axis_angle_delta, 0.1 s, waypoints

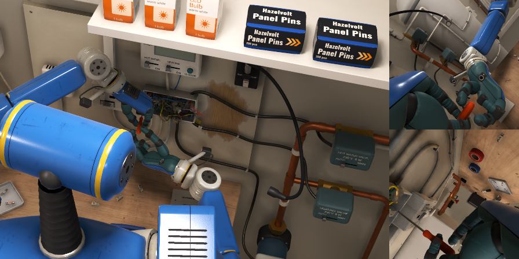R 586 -73 289, 31 55 77, 14 78 -61, 9, tips 14 30 125, 15 64 125, 7 44 74. L 609 -74 300, 17 -7 -98, 17 98 -4, 0, tips 17 -36 124, 16 -56 126, 7 -45 63. Camera -590 -215 1515, 70 0 -71, 6 -100 6

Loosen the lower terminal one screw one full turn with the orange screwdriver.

right position: 0.0 0.1 0.0; rotation: 0.99 -0.17 0.00 16.1; gripper: 0.9; thumb: 0.0 0.0 0.0; index: 0.0 0.0 0.0; middle: 0.0 0.0 0.0
left position: 0.0 0.0 0.0; rotation: -0.42 0.42 0.80 0.1; thumb: 0.4 -1.8 -0.7; index: 0.3 1.7 -0.7; middle: 0.0 0.1 0.1
